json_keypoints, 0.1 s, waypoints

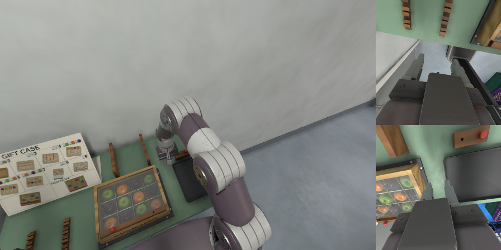R 481 -127 128, -1 1 -100, 0 -100 -1, 31. L 244 408 169, 0 0 -100, 0 -100 0, 70. Base. Camera 16 -31 888, 63 -28 -72, -40 -92 0
{"right": {"points": [482.5, -127.9, 248.1, 481.6, -101.1, 128.3, 481.4, -152.2, 127.8]}, "left": {"points": [244.2, 407.6, 288.9, 243.6, 362.7, 168.9, 243.7, 452.4, 168.9]}, "base": [0.0, 0.0, 0.000]}

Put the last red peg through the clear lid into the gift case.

{"right": {"points": [549.5, -235.0, 235.3, 549.7, -209.3, 115.4, 549.9, -260.1, 115.3]}, "left": {"points": [244.1, 407.1, 288.8, 243.7, 362.5, 168.7, 244.1, 452.2, 169.0]}, "base": [0.9, -0.6, 0.000]}
